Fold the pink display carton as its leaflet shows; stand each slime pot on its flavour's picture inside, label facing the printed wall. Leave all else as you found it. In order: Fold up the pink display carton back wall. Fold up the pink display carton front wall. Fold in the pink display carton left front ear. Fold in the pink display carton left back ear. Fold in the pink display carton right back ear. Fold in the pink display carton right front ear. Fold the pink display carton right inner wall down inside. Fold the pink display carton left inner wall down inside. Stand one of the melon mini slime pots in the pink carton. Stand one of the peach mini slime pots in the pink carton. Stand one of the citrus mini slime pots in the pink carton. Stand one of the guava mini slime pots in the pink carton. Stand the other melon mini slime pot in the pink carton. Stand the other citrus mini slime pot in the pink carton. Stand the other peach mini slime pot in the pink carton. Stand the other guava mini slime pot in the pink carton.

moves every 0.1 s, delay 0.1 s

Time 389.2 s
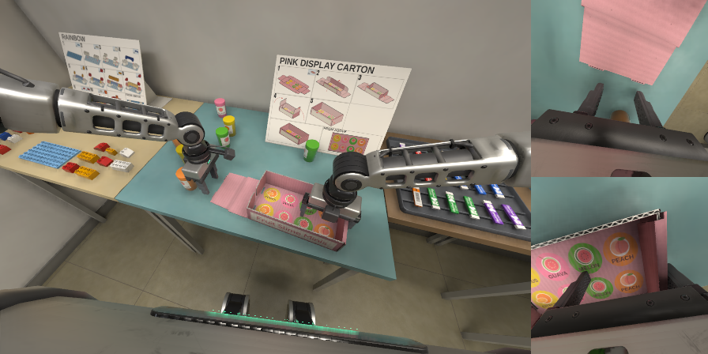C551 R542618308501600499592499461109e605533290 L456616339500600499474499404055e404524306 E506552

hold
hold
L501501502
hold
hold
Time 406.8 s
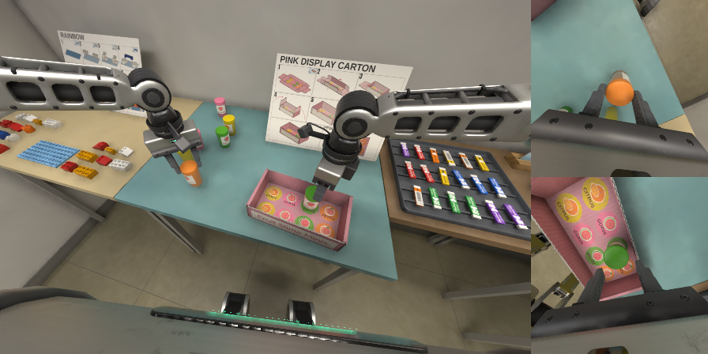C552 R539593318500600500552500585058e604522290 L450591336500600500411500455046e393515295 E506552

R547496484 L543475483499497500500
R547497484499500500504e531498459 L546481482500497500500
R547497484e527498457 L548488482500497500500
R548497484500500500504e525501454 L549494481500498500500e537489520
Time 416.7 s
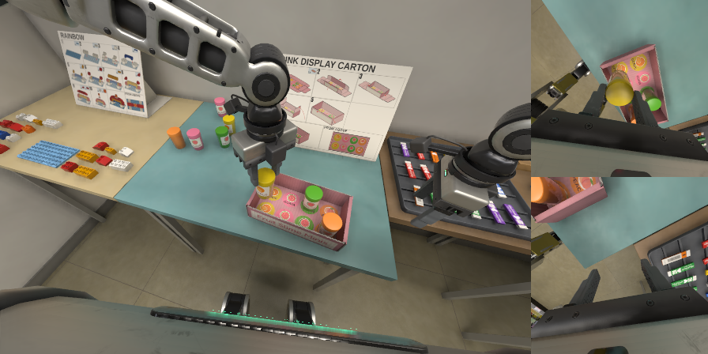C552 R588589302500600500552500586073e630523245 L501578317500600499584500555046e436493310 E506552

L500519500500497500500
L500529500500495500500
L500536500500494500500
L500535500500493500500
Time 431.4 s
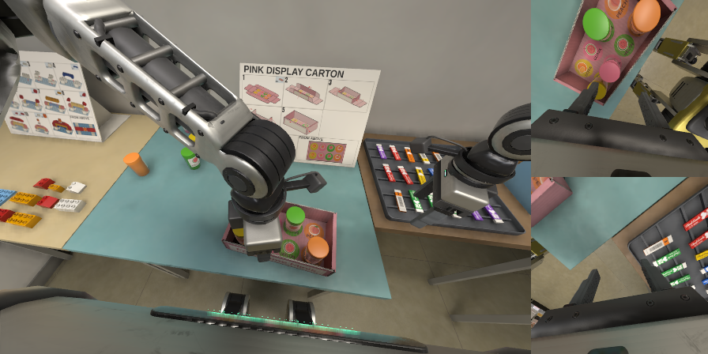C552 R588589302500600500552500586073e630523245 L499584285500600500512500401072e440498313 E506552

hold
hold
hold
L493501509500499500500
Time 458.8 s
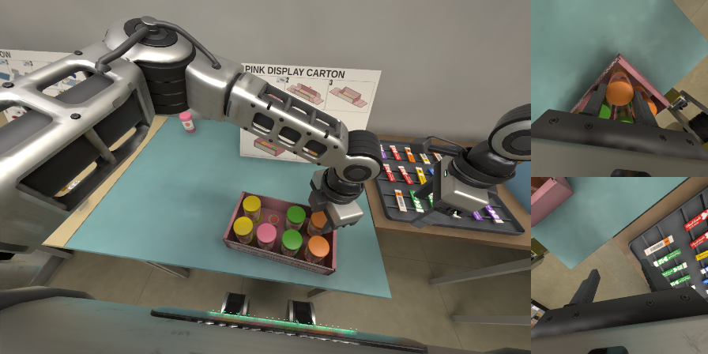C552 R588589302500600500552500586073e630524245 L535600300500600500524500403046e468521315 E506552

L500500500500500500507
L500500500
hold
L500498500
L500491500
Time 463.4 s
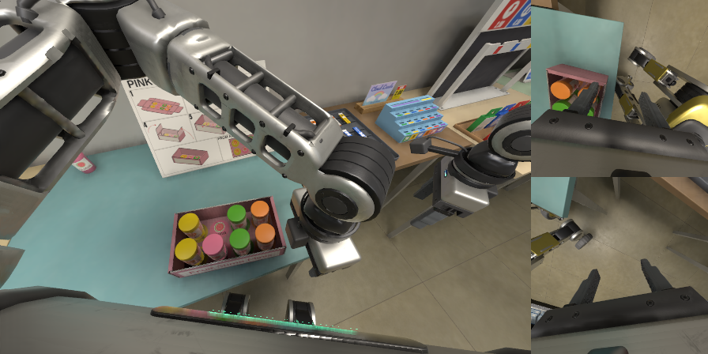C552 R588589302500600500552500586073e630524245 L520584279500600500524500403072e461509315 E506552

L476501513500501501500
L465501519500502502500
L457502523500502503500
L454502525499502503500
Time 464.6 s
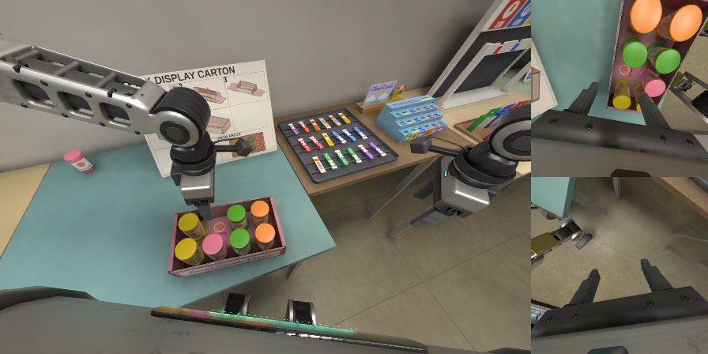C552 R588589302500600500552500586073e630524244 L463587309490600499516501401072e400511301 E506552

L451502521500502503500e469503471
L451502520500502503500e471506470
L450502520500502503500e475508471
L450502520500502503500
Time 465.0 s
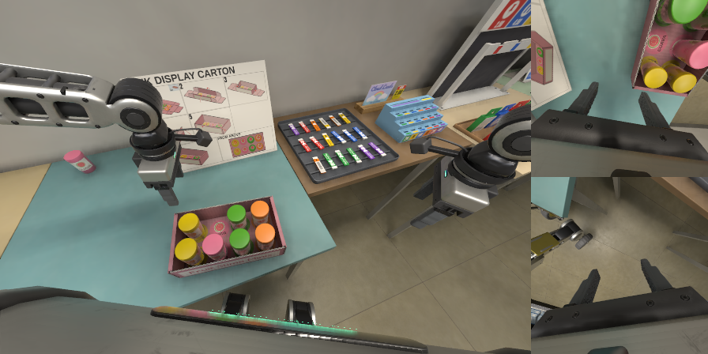C552 R588589302500600500552500586073e630524244 L444588317487599499514501401072e389513290 E506552

L451502520500502503500
L451502520500502503500
L451502520500502503500
L450502520500502503500
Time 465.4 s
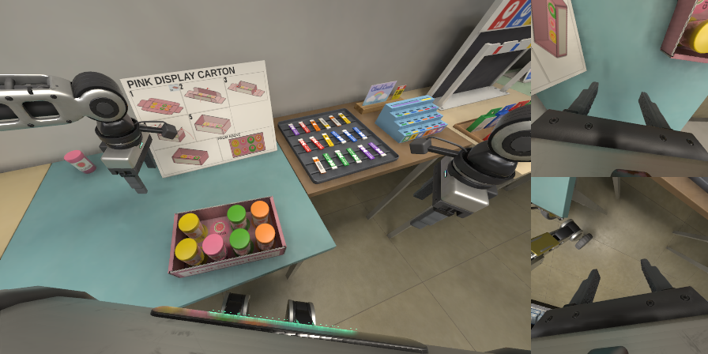C552 R588589302500600500552500586073e630524245 L422589326483599499511501401072e381517279 E506552

L450502520500502503500
L450502520500502503500
L451502520500502503500
L451502521500502503500
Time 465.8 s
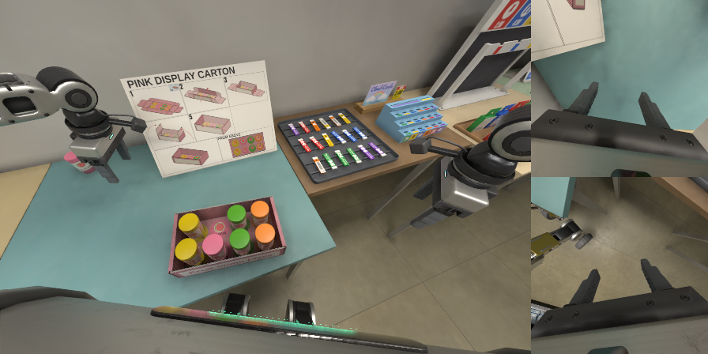C552 R588589302500600500552500586073e630524245 L399590334480598499508501400072e378520273 E506552

L451502521500502503500
L451502520500502503500
L451502520500503504500
L451502521
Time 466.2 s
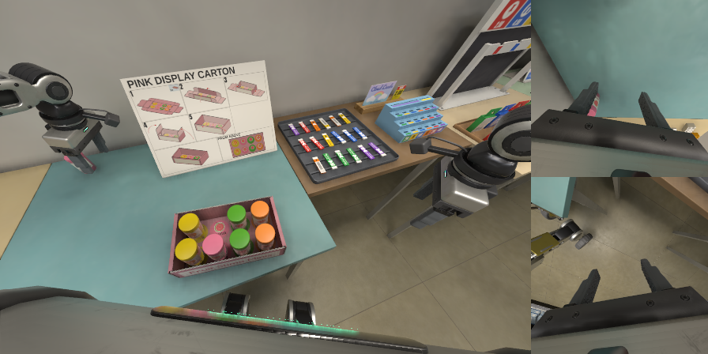C552 R588589302500600500552500586073e630524245 L377591343476597499505500400072e378521274 E506552

L451502521501502503500
L452502521501502503500e512500522
L453501521500502503500e517502528
L459500519500502503500e519507528
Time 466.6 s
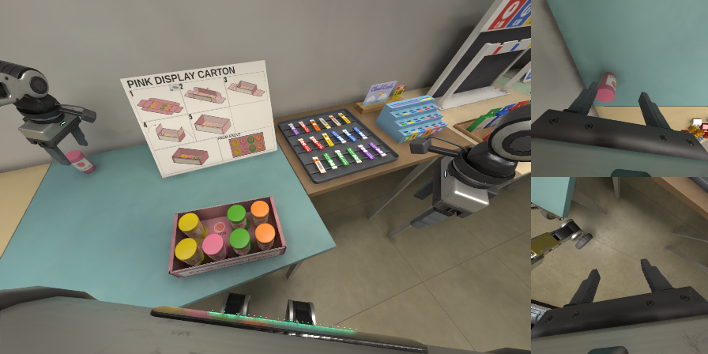C552 R588589302500600500552500586073e630524245 L355592352472596499502500400072e382521282 E506552

L469502515500502502500e519512527
L483501509e513509516
Le504503505
hold
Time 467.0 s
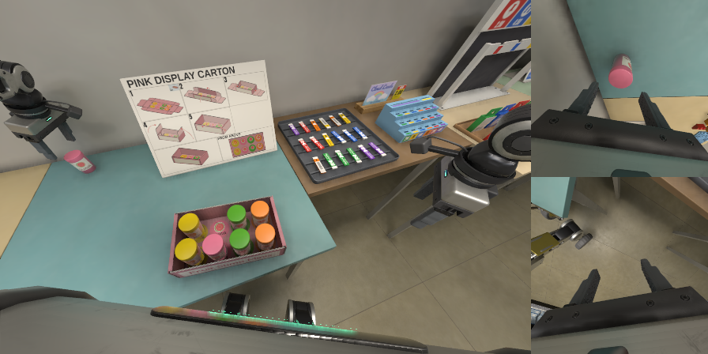C552 R588589302500600500552500586073e630524244 L343592356470595499500500400072e389525292 E506552

hold
L501506501500500501497
L501512501500500500493
L502517500
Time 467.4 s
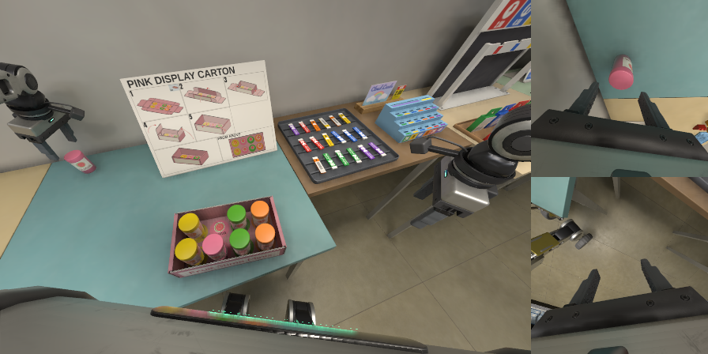C552 R588589302500600500552500586073e630524245 L344594357469595500500500400065e390526292 E506552

L502518500
L502515500
L502510500
L501505500
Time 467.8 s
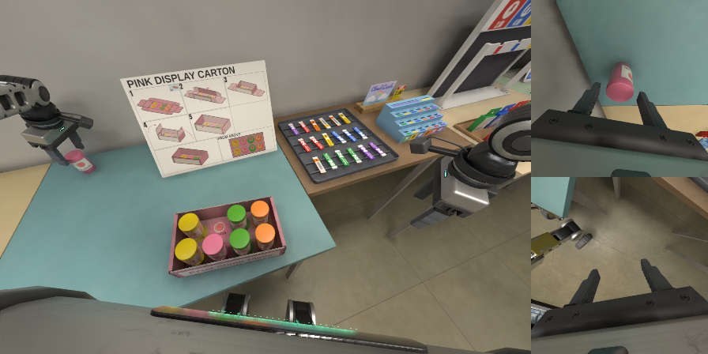C552 R588589302500600500552500586073e630524245 L344601357470595500500500400065e391530294 E506552

L500502500500500500497
L500500500500500500497
L500500500500500500478
hold
hold
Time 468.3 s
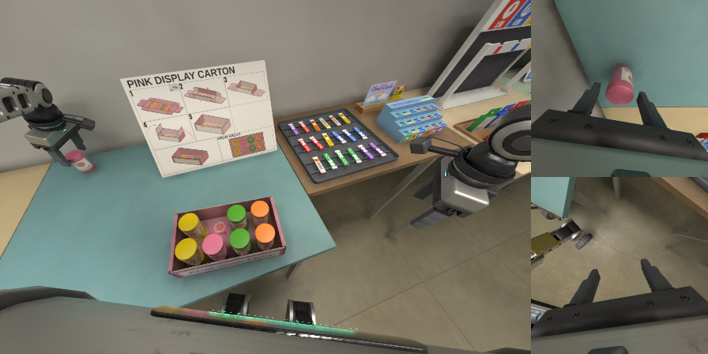C552 R588589302500600500552500586073e630524245 L345602357470595500500500400065e391530294 E506552

hold
hold
hold
L501498500
L504490499500502500500
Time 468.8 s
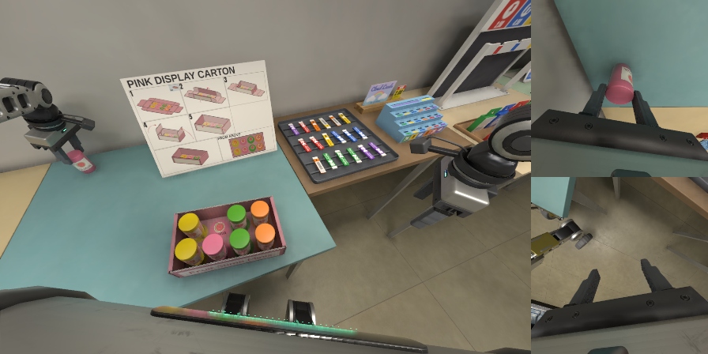C552 R588589302500600500552500586073e630524245 L345601357470595500500500400046e391530294 E506552

L508482496500503500500
Re499500500 L518478491501503500500e481478476
L529477487500504500500
L536476484500505500500
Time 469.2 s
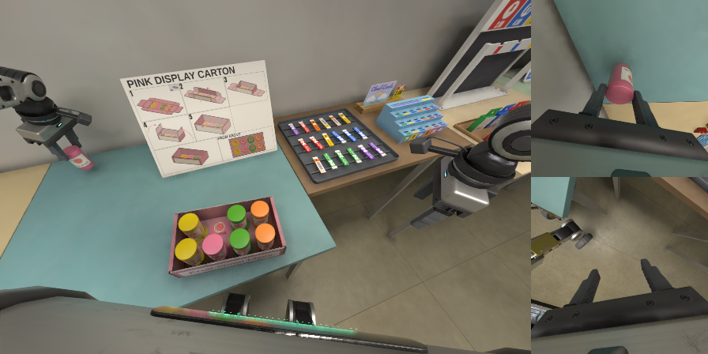C552 R588589302500600500552500586073e630524244 L351594354469595502496500400046e385524287 E506552

L538475483500505500500
L540476482499505500500
L542477482499506500500
L543481482500506499500
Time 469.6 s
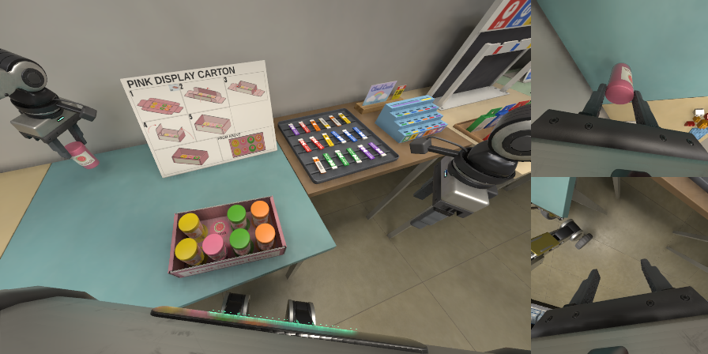C552 R588589302500600500552500586073e630524245 L368583346469595504487500401046e378520274 E506552

L545486482500505499500
L546491482499505500500
L547495482499506500500e500496498
L547498481499506499500
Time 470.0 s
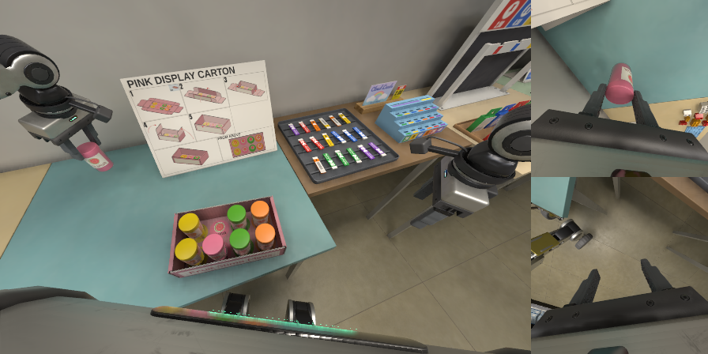C552 R588589302500600500552500586073e630524245 L390578337469595507478500403046e376520268 E506552

L547499481499505499500
L547501481499505500500
L548501482500505500500
L548500482500505499500
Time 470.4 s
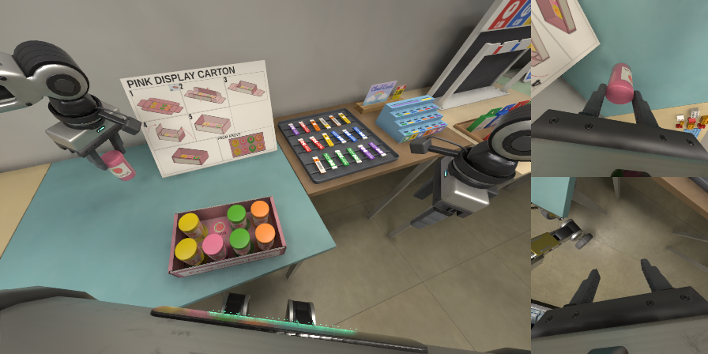C552 R588589302500600500552500586073e630524245 L408578330470595509471500404046e377519270 E506552

L547500481499506499500e512487521
L547500481499506500500e514487525
L547499481500505500500e519488529
L546500480500505500500e521487530
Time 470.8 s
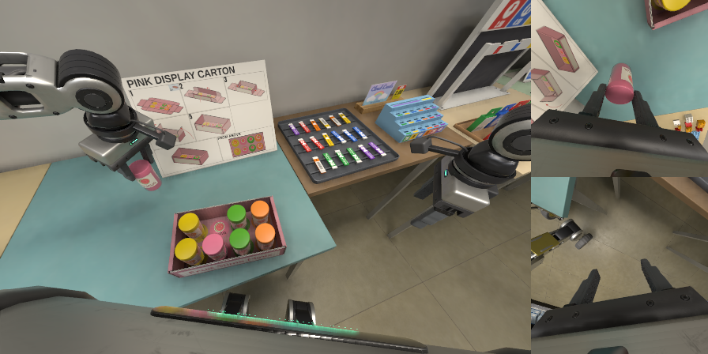C552 R588589302500600500552500586073e630524245 L432578321471595512462500407046e384513283 E506552

L546500480500506499500e526486531
L546500479499506499500
L545500478499505500500
L544500477500505500500
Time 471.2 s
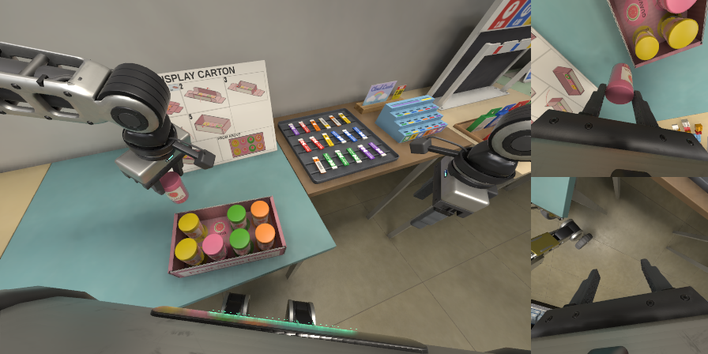C552 R588589302500600500552500586073e630524245 L450578312472595514455500411046e393508294 E506552

L542500477500505499500
L534500481500504499500
L524500487500503500500
L513500493
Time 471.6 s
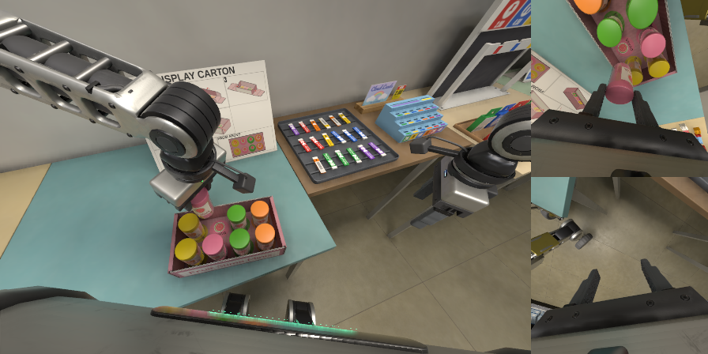C552 R588589302500600500552500586073e630524245 L466578303473595516449501414046e411505307 E506552

hold
L500500500
hold
hold
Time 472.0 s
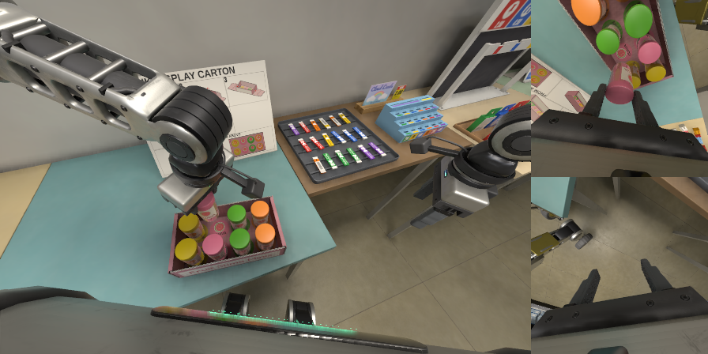C552 R588589302500600500552500586073e630524245 L468578302473595516449500414046e416505309 E506552

hold
hold
L500499501
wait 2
L500509500
L500519500e504509505
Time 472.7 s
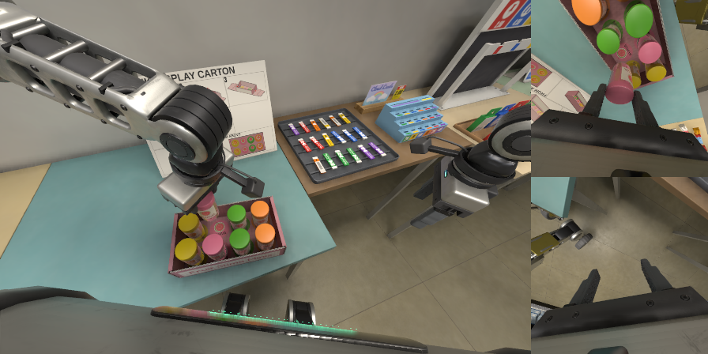C552 R588589302500600500552500586073e630524245 L468578302473595516449500414046e416506309 E506552

L500530500e507514507
L501537500
L501536500
L500530499
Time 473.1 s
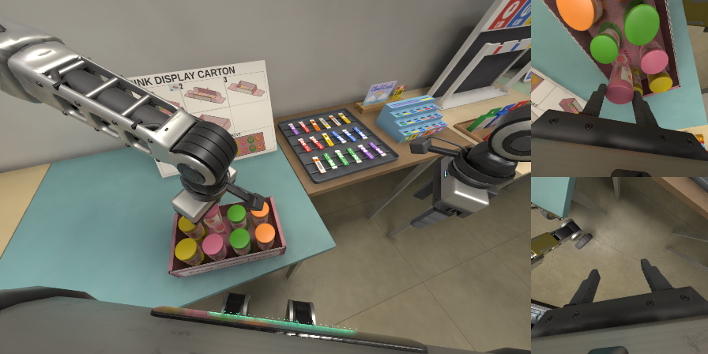C552 R588589302500600500552500586073e630524244 L468592302473595516449500414046e419514313 E506552

L500521499
L500513500
L500506500
L500502500500500500510
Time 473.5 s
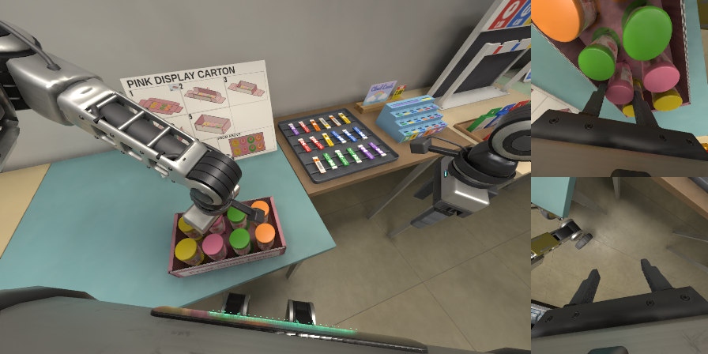C552 R588589302500600500552500586073e630524244 L468600302473595516449500414046e420518314 E506552

L500501500500500500507
hold
hold
L500498500
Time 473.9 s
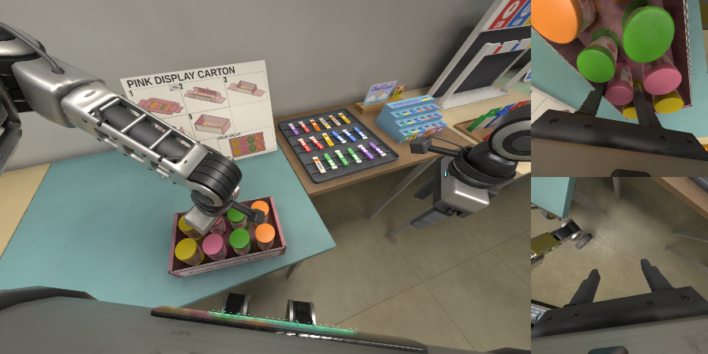C552 R588589302500600500552500586073e630524245 L468601302473595516449500414053e421519314 E506552

L500491500
L499482500500500499500
L496476502499499497500
L491474505497498496507
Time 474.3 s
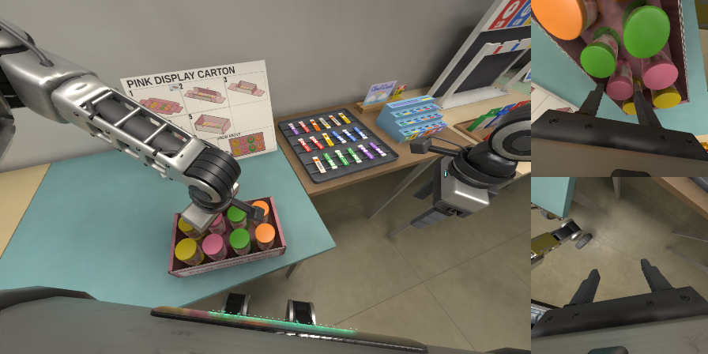C552 R588589302500600500552500586073e630524245 L468596302475595516449501414053e416515312 E506552

L480477509497496495500
L469481512497496493508
L461487513496496493500
L458491514496496493509e449505450
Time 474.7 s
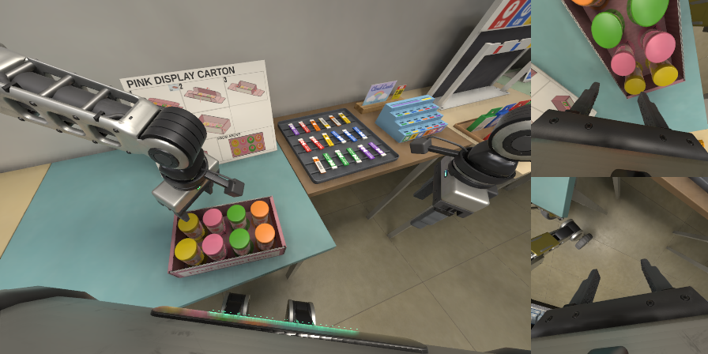C552 R588589302500600500552500586073e630524244 L460587306482598511453501412068e401512302 E506552

L457493515497496494500
L456493514497496494508
L456492514497495494500
L458492514497496494505
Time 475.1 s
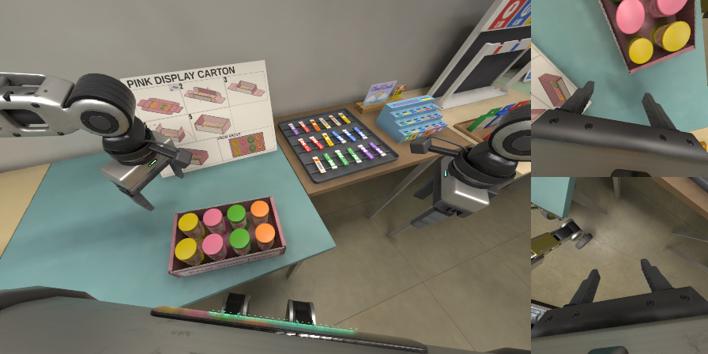C552 R588589302500600500552500586073e630524244 L441583312492600505459501409085e381516279 E506552

L465494512497497495500
L474496509498498496500
L487498505
L496499501500499500500
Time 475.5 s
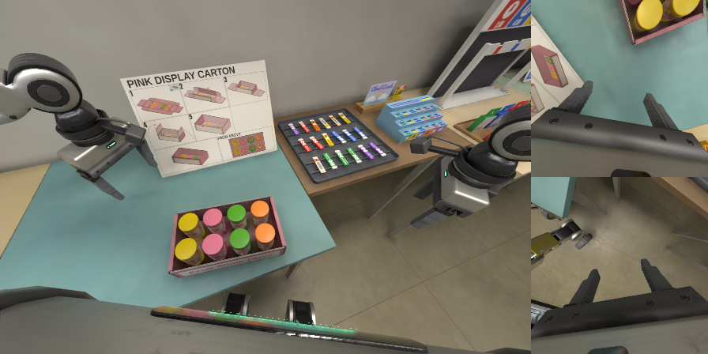C552 R588589302500600500552500586073e630524244 L425580317500600500463500407090e375521265 E506552

hold
hold
hold
hold
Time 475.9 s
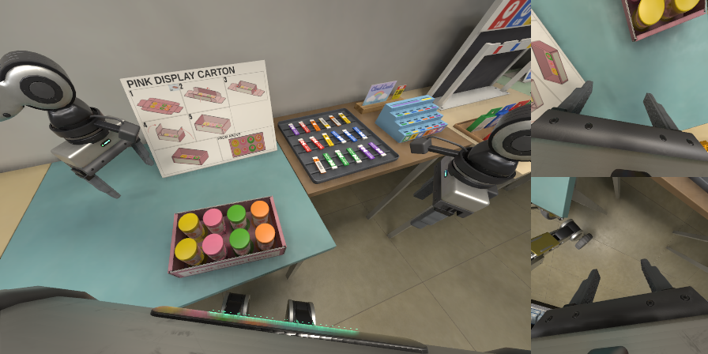C552 R588589302500600500552500586073e630524245 L424580318500600500464500407090e375522265 E506552

hold
hold
hold
hold
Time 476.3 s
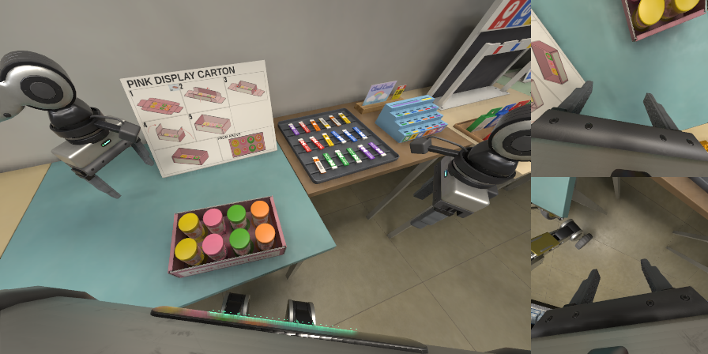C552 R588589302500600500552500586073e630524245 L424580318500600500464500407090e375522265 E506552

hold
hold
hold
hold
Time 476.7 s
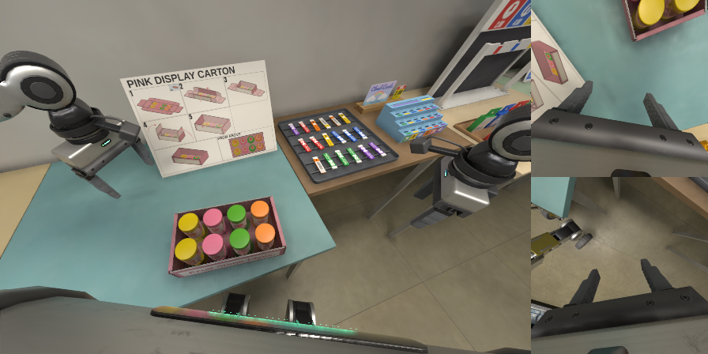C552 R588589302500600500552500586073e630524245 L424580318500600500464500407090e375522265 E506552

done
